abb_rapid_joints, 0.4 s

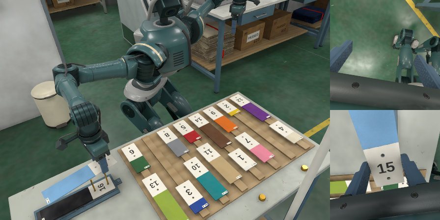R joints 74 127 -69 95 -80 97 -98, 135 -654 921, -1 -1 -100, -93 36 1, 55. L joints 171 83 -133 125 -61 115 -135, 273 359 1014, 1 1 -100, 1 -100 -1, 110. Torso joints 262. Base. Camera 609 -1002 1570, -40 66 -63, 88 48 -6
T_ROB_R: MoveAbsJ [73.8,126.8,-69.4,94.9,-80.4,96.8,-98.3], vmax, fine, tool0;
T_ROB_R: g_MoveTo 54.8;
T_ROB_L: MoveAbsJ [170.6,83.3,-133.1,125.2,-61.3,115.3,-134.6], vmax, fine, tool0;
T_ROB_L: g_MoveTo 110.0;
Set_torso [262.1];
Set_base [0.0,0.0,0.0];

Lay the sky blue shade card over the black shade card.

T_ROB_R: MoveAbsJ [75.1,124.5,-72.3,88.1,-82.7,95.8,-95.0], vmax, fine, tool0;
T_ROB_R: g_MoveTo 44.8;
T_ROB_L: MoveAbsJ [170.5,83.6,-133.3,125.4,-61.6,115.2,-134.5], vmax, fine, tool0;
Set_torso [264.2];
